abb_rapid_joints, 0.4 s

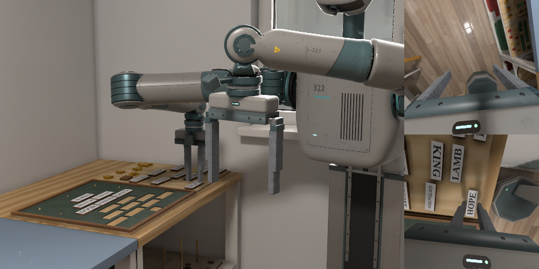R joints 90 44 108 137 -77 -79 -16, 34 -579 40, 0 0 -100, -24 97 0, 33. L joints 103 18 -90 70 100 -98 53, 709 92 272, 0 0 -100, 0 -100 0, 128. Torso joints 672. Camera 1659 752 572, -77 -61 -18, -62 78 0
T_ROB_R: MoveAbsJ [89.7,43.6,107.8,137.0,-76.7,-78.5,-15.8], vmax, fine, tool0;
T_ROB_R: g_MoveTo 33.3;
T_ROB_L: MoveAbsJ [102.7,17.6,-89.5,69.6,99.9,-98.2,52.7], vmax, fine, tool0;
T_ROB_L: g_MoveTo 128.0;
Set_torso [671.6];

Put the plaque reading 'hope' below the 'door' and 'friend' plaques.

T_ROB_R: MoveAbsJ [89.1,43.8,110.4,136.4,-74.9,-77.3,-15.9], vmax, fine, tool0;
T_ROB_R: g_MoveTo 42.3;
